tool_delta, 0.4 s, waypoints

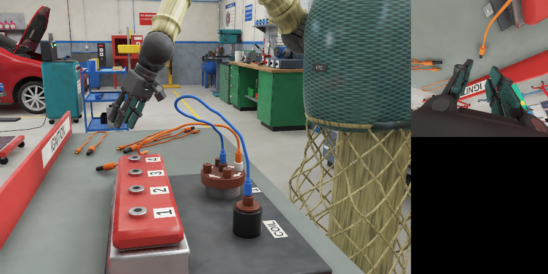R -240 219 1035, -48 87 10, -57 -22 -79, 38. Base. Camera 384, 0 25 97, 100 0 0

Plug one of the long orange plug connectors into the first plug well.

R488512590513492473500 B500500500
